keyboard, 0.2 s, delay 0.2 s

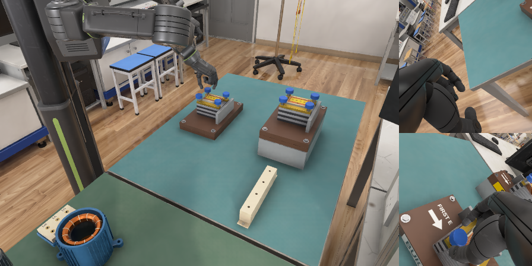R 15 500 1002, 0 100 0, 99 0 -15, 21, tips 12 16 105, 13 63 105, 5 37 62, -8 34 54, -18 33 49. L -46 436 1366, 0 100 0, -96 0 28, 16, tips 14 -20 90, 14 -59 92, 5 -36 62, -8 -34 55, -18 -33 50. Base. Camera 617, -2 58 81, 100 3 0

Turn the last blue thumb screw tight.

R> a3 r5 s5 q7 x1 ring 0 0 1 L> x1
